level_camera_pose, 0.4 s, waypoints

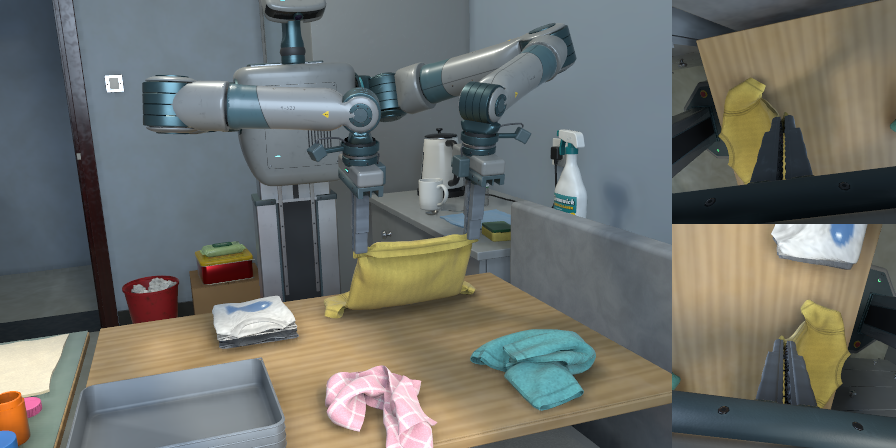R 28 311 1146, -4 99 16, -26 -17 95, 4. L 254 312 1207, -4 98 17, 26 17 -95, 4. Base. Camera 478, -1 23 97, 100 5 0
R507578537496599516474483595004 L564578552496598517526517405004 B500500500

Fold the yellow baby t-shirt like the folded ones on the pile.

R510589525497599512474488596006 L567589540497599512526512404006
